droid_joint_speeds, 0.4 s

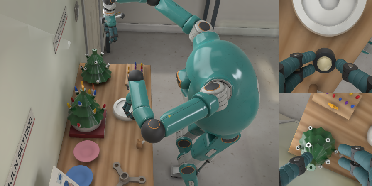R joints 118 64 -72 79 105 -105 -76, 544 -223 284, 0 -1 -100, -50 87 -1, 40, tips 0 -29 145, 12 28 147, -12 28 147. L joints 91 61 -64 123 -90 93 -74, 398 139 95, 0 0 -100, -91 -42 0, 30, tips 0 24 146, 12 -23 146, -12 -23 147. Torso joints 437. Base. Camera 402 1207 1282, -2 -71 -70, -100 -2 4

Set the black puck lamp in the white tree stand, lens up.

[0.00, 0.00, 0.00, 0.00, 0.00, 0.00, 0.01, 0.68, 0.000, 0.000, 0.000, 0.000, 0.000, 0.000, 0.000, 0.000, 0.000, 0.19, -0.59, -0.09, -0.53, -0.09, 0.07, 0.06, 0.88, 0.000, 0.000, 0.000, 0.000, 0.000, 0.000, 0.000, 0.000, 0.000, 0.000, 0.000, 0.000, 0.000]
